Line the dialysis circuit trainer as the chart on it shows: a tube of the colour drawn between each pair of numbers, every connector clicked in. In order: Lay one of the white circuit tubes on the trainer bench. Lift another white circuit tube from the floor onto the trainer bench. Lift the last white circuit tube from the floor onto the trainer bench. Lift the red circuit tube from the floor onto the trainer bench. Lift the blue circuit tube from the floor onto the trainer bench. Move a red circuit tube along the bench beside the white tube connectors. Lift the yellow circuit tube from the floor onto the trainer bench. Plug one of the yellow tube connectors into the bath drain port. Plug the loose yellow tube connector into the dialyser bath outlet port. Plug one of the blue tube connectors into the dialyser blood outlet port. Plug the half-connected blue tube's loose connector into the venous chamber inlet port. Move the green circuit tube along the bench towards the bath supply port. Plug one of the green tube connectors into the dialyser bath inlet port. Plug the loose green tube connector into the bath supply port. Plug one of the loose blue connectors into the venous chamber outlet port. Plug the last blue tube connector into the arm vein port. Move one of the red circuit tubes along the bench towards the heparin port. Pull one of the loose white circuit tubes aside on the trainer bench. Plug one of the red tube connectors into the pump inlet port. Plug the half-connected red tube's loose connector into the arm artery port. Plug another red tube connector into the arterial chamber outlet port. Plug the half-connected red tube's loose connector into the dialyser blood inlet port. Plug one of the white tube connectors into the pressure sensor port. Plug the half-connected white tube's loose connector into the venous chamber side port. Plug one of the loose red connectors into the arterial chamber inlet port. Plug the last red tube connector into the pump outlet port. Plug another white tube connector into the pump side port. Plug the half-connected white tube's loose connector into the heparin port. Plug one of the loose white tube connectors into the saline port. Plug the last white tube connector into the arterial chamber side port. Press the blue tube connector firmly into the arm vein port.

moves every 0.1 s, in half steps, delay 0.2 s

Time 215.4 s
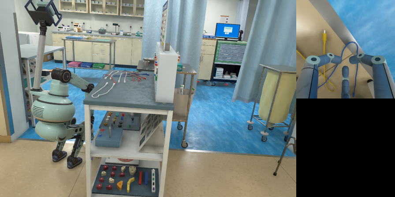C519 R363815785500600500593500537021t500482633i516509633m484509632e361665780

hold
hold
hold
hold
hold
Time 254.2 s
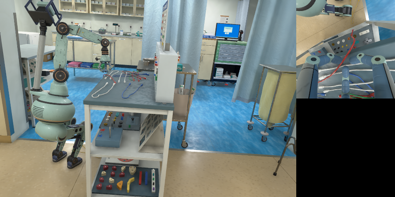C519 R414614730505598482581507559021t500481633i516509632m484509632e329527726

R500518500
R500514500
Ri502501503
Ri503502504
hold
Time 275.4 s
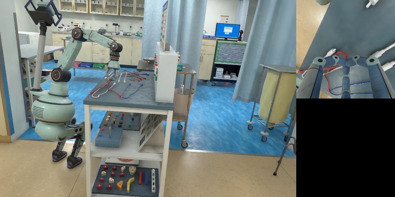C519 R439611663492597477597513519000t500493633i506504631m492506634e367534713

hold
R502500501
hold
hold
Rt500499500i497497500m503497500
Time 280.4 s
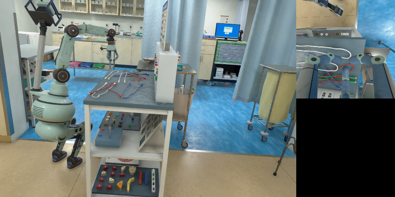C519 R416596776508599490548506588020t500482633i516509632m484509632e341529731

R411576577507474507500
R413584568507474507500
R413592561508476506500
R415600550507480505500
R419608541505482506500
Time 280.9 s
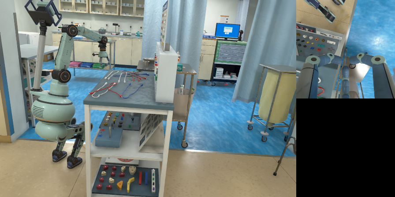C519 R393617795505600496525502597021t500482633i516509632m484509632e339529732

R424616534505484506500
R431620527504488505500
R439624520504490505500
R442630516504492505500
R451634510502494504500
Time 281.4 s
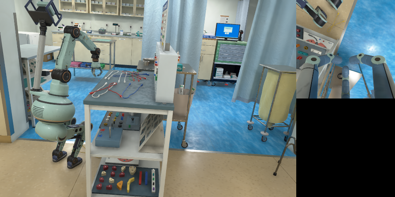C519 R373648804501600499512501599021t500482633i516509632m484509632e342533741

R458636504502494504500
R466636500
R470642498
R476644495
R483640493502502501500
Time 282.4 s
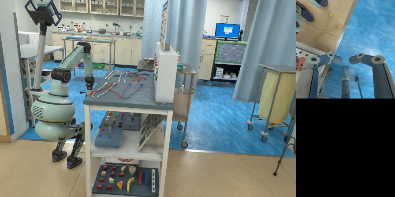C519 R358721803498600500510500599021t500482633i516509632m484509632e355574784

R505640479501506498500
R507640476501506498500
R509638477501508498500
R509638474501508498500
R510636473501506498500
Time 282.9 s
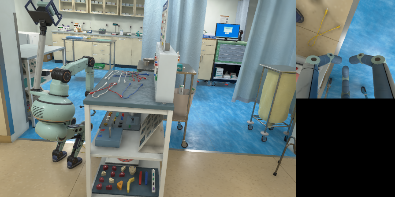C519 R359759798498600500516500599021t500482633i516509632m484509632e360610794

R511630471501506498500
R511624471501506498500
R508614471501506498500
R507598473501504498500
R506586475501504498500
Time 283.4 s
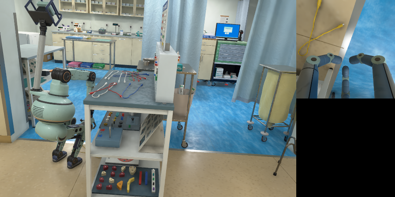C519 R362793791499600500522500598021t500482633i516509632m484509632e362644790

R503574478501504498500
R502562480
R502548484501502498500
R501534488
R501524491
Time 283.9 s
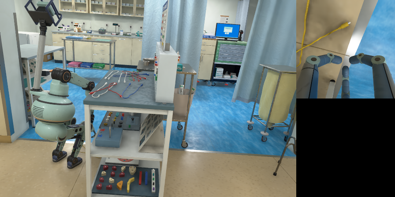C519 R363813785500600500524500597021t500482633i516509632m484509632e361663782

R501512496
hold
hold
B499500499
B495497491
B488493476
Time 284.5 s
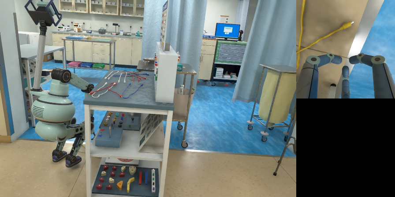C519 R363816784500600500525500597021t500482633i516509632m484509632e361666780

B480488459
B473484445
B468482436
B466481432
B467482434
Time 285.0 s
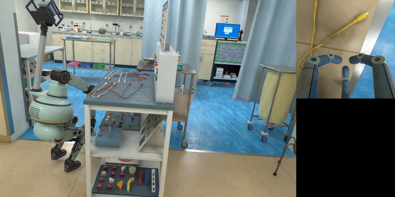C519 R373816768500600500538500593021t500482633i516509632m484509632e372666760

B470483440
B476486452
B484491467
B493496484
hold
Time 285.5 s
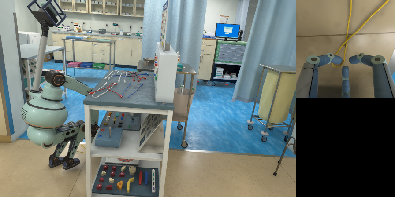C519 R385816738500600501557499582021t500482633i516509632m484509632e382666734

hold
hold
hold
hold
R502506497
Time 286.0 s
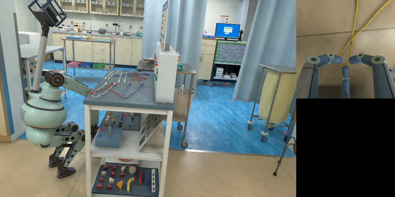C519 R386816736500600500558500581021t500482633i516509632m484509632e382666733

R505514493
R504526491
R505536489
R506542492500498500500
R503542495
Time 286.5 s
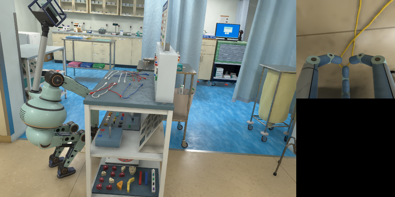C519 R387821734500600500558500581021t500482633i516509632m484509632e381671730

R502538497500500500500
R502534497
R501528498
R500522500
R500516500
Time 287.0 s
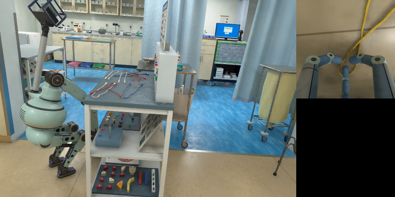C519 R387831734500600500558500582021t500482633i516509632m484509632e374683723

R500510500
R500506500
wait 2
Rt500504501i496498501m504498501
hold
Rt500504501
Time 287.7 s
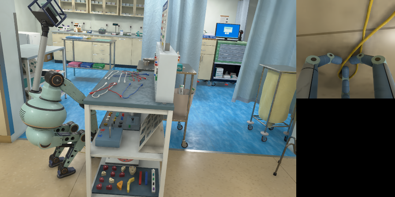C519 R387833734500600500558500582020t500482632i516509632m484509632e373685722

Rt500504500i496498500m505498500
Rt500504500i495498500m505498500
Rt500504500m505498500
Rt500504500i495498500m504497500
R500506497t500505500i495497500m504497500
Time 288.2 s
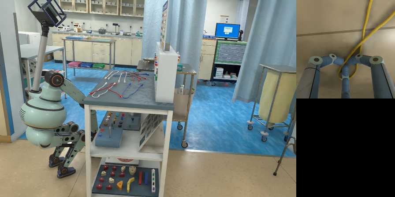C519 R387833734500600500558500582010t500487633i513507633m490506633e373685722

Rm505497500
Rt500503500i497499500
Rt500502498i496498497m503498497
Rt500506496i492496494m508495494
Rt500509494i488494491m511493491
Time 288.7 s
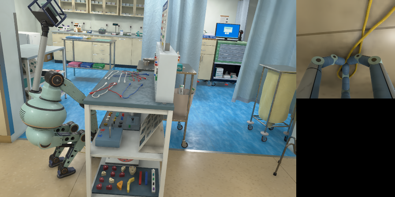C519 R388832734500600500558500582007t500489634i512506634m491505634e373685722

Rt500509494i487493491m512493491
Ri488493492
hold
hold
hold
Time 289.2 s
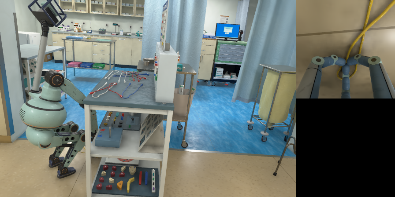C519 R387833734500600500558500582004t500491632i510506632m492505632e373685722

hold
hold
hold
hold
R498504499
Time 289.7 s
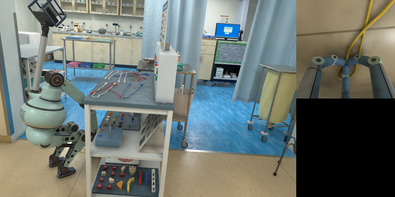C519 R387833734500600500558500582004t500491632i510506632m492505632e373685722

R498500499
R500494500
R502482501
R503476502
R503482502
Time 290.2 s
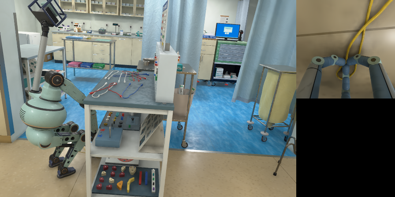C519 R387832734500600500558500582004t500491632i510505632m492505632e373684722

hold
hold
hold
hold
hold
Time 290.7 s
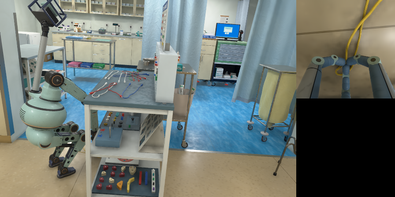C519 R388829734500600500558500582004t500491632i510505632m492505633e376680725

R502500501
hold
hold
hold
R499496502
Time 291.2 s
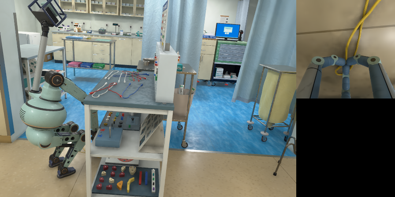C519 R388829734500600500558500582004t500491632i510505632m492505633e376680724

R498490503
R497482505500498500500
R498476506
R499470509500498500500
R495466511
R494460513499496502500
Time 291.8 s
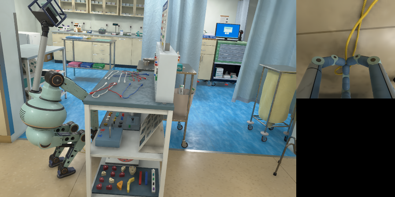C519 R388825735501600500557500582003t500491632i510505632m492505633e379675728

R492454514499494502500
R493448517500494500500
R492442519502494501500
R491436523502492501500
R489434526500490503500
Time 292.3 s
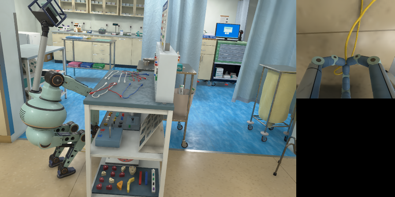C519 R386814739500600500554500584003t500491632i510505632m493505632e382664735

R488430528499488502500
R488428528499486502500
R486426530500486503500
R485426531500486503500
R487426532502484501500
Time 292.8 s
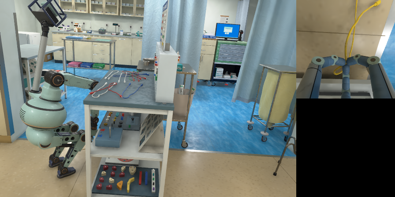C519 R382793746499600501543499590003t500491632i510505632m493505633e384641745

R485428531502484501500
R485428531500482503500
R485428531500482503500
R485426531502482501500
R484426533502482501500
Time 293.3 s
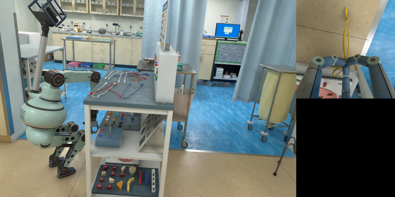C519 R379773755497600502529498596003t500491632i509504632m493505633e381621751

R484426533500480503500
R484428530500480503500
R485426528502480501500
R486428530502480501500
R485426531499478502500
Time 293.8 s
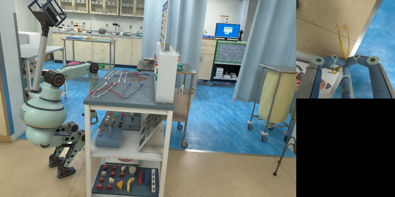C519 R375752763496600504512497599003t500491632i509504632m493505633e376601753

R486428530499478502500
R488432528502480501500
R491438523502482501500
R493446520502484501500
R493454517502486501500
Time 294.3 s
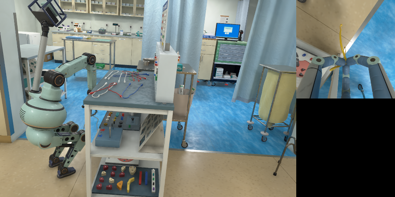C519 R371733771495600504492496600003t500491632i509504632m493506633e370584751

R495462514500490500500
R497468510499492502500
R499474509500492500500
R498482506500494500500
R499492504
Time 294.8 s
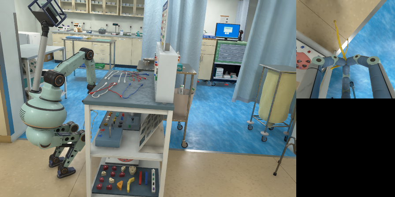C519 R370722774494600504481495598003t500491632i509504632m492506633e367575748

hold
R500500500
hold
hold
hold
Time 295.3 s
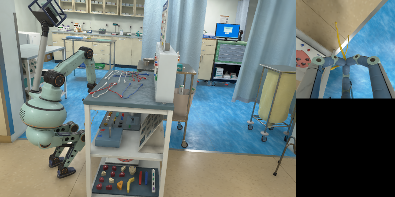C519 R370720775494600503480495598003t500491632i509504632m493506633e366575748

hold
hold
R500494500
R500486500e500488497
R498478499e498478496
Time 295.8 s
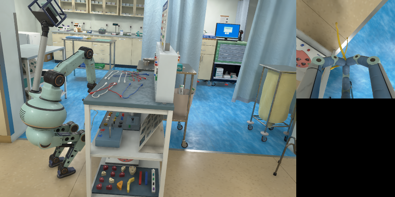C519 R370720775494600503480495598003t500491632i509504632m493506633e366574748

R500468500e496470495
R500460500e496462492
R500450500e493454490
R500448500e493452490
R500452500e493454493
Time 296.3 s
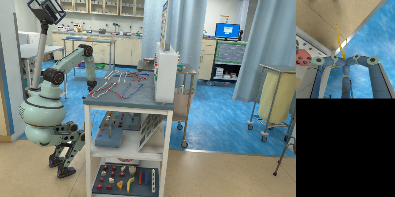C519 R370712775494600503480495598003t500491632i509504632m493506633e365565746

R500454500e495456494
R500460500e495462497
R500462500e495462497
R502462501e497462498
R502458501e497458498
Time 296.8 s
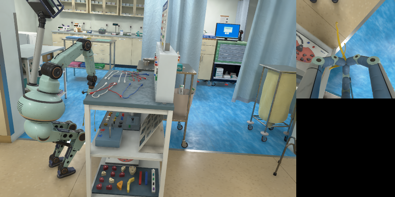C519 R370699775494600503480495598003t500491632i509504632m493506633e363554744

R500456500e497458498
R500456500e497458498
R502456501e497458498
R502460501e498460499
R500458500e498458499
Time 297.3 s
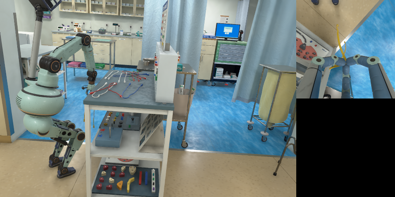C519 R370687775494600503480495598003t500491632i509504632m493506633e362543744

R500458500e498458499
R500462500e500460500
R500460500e500460500
R500460500e500460500
R500460500e500460500
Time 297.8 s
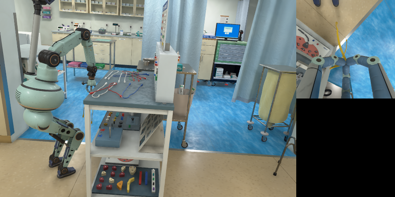C519 R370676775494600503480495598003t500491632i509504632m493506633e362531744

R502460501e500460500
R502462501e502462501
R500462500e500460503
R500460500e500458503
R502460501e502458504
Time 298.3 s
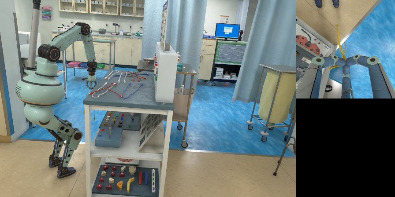C519 R370666775494600503480495598003t500491632i509504632m493506633e362521744

R502460501e503458507
R500464500e505460511
R498476499e505468513
R497486498e505482511
hold
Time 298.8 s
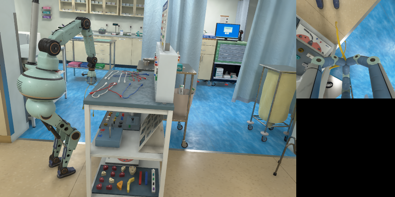C519 R370655775494600504480495598003t500491632i509504632m493506633e363510746

R497498498
hold
hold
hold
hold
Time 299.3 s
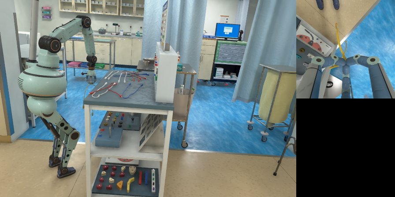C519 R370655775494600503480495598003t500491632i509504632m493506633e363510747

hold
R500490500500498500500
R499482502503498500500
R499474502503498500500
R499468502502496497500
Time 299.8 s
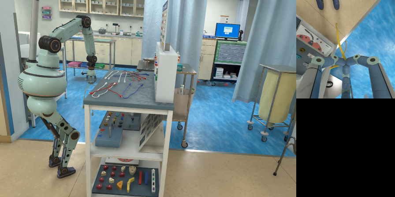C519 R370653775494600504479495598003t500491632i509504632m493506633e362508746

R496460502502496497500
R496454502504496498500
R498448503504494498500
R498440503505492496500
R498432503506492495500
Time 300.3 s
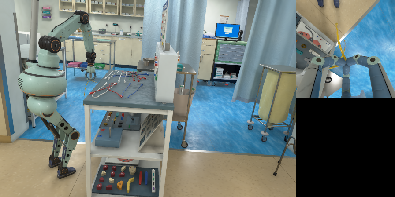C519 R369643776496600507475492597003t500491632i509504632m493506633e359498741

R498428503506492495500
R498420503506492495500
R500414503507492493500
R500404503509490491500
R503402502510490493500
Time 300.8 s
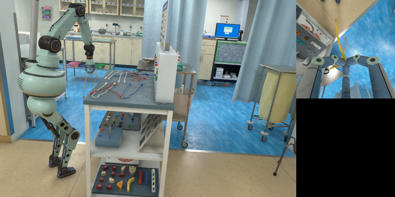C519 R369623777500599513468488594003t500491632i509504632m493505633e352483729

R507394505511490491500
R510386503514492490500
R512384501514492490500
R516382502513492489500
R520384502514492488500
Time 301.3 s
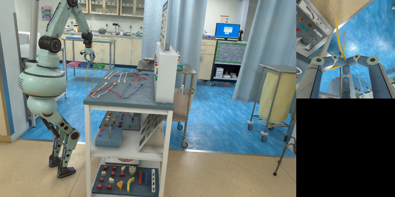C519 R370595778507597525458480589003t500491632i509504632m493506633e342467708

R526382501515494486500
R530388499515496486500
R536388498515496486500
R544390497515498486500
R551392494514500483500
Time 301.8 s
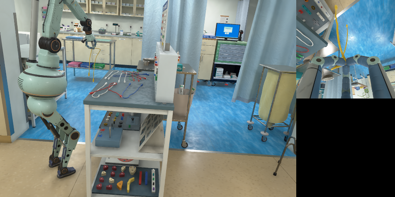C519 R377563779517591538450474583003t500492632i509504632m492506633e332460687

R557400489513504482500
R565402487511506481500
R573410483511508481500
R581418479509510480500
R586428473509512480500
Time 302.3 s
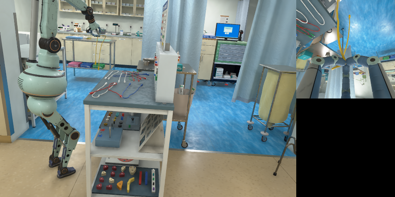C519 R393535777531582549448472580003t500492632i509504632m492506633e325459677

R592436464507514480500
R591450459504516481500
R593460456503516482500
R587470454502516487500
R582478450501518488500
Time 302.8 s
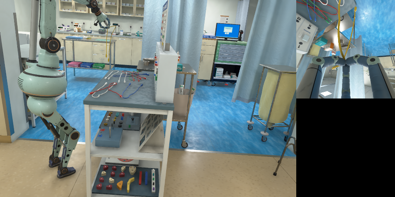C519 R417518768550572549453475584003t500492632i509504632m492506633e324459678

R575486450499518487500
R572490451498516489500
R565494450499514492500
R560498450497514493500
R554500452497514493500
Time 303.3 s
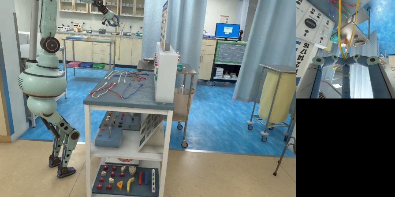C519 R439512755563566541463479590003t500492632i509504632m492506633e327459682

R548500456499512494500
R541502460499512494500
R537504462498510496500
R532504466498508496500
R529504466498508496500
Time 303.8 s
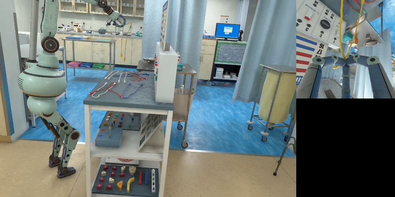C519 R451512744569563534471481594003t500492632i509504632m492506633e330459684

R524504473498508499500
R519502477498506499500
R516502482498504499500
R510502485498504499500
R506500492
